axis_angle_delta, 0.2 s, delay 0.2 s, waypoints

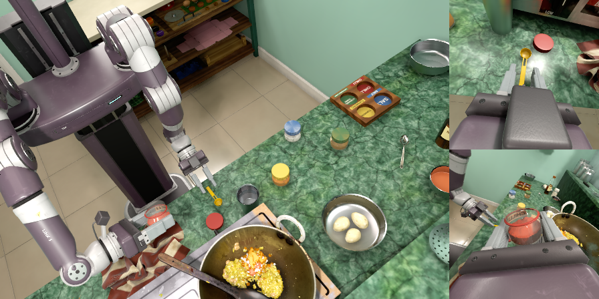R 539 5 286, -11 96 -27, 88 22 43, 63. L 385 180 30, 83 -2 -56, -2 -100 0, 34. Base. Camera 1008 33 1050, -56 22 -80, 55 82 -16

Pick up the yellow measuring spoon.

right position: -0.1 -0.1 0.0; rotation: -0.08 0.99 -0.12 0.3; gripper: 5.5
left position: -0.1 0.0 -1.3; rotation: -0.10 -1.00 0.00 2.4
base: 0.0 0.0 0.0
